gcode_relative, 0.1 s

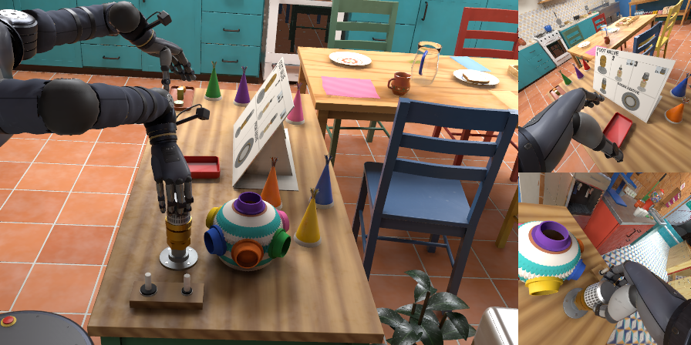R 533 -44 954, -1 0 -100, 51 -86 -1, 41, tips 15 19 124, 22 76 125, 4 75 125, -12 71 122, -28 73 110. L 460 312 1099, 34 -14 -93, -38 -93 0, 96, tips 15 12 123, 21 -106 124, 4 -106 125, -13 -107 122, -28 -104 102. Base. Camera 742 -1024 1615, -3 87 -50, 99 8 7

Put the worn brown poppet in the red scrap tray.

T1 G91 G1 X0.0 Y0.0 Z0.0 A0.0 B-0.1 C11.9 S26.5
